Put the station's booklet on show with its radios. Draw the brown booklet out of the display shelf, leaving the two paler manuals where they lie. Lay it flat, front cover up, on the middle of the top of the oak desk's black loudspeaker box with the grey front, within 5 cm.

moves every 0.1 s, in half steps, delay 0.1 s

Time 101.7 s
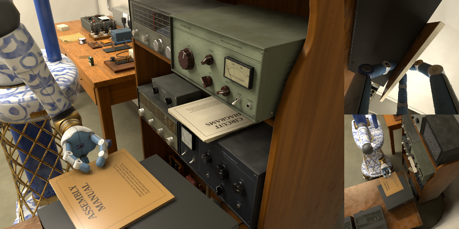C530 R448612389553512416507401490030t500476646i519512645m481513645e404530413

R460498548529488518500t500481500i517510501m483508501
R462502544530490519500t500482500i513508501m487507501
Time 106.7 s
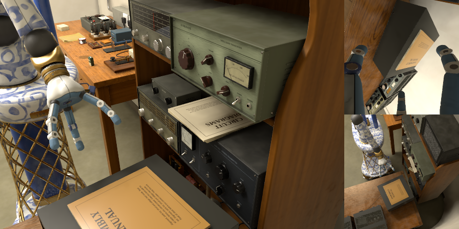C530 R445594394544569443542428445142t500418647i571541646m428541647e383479448

done
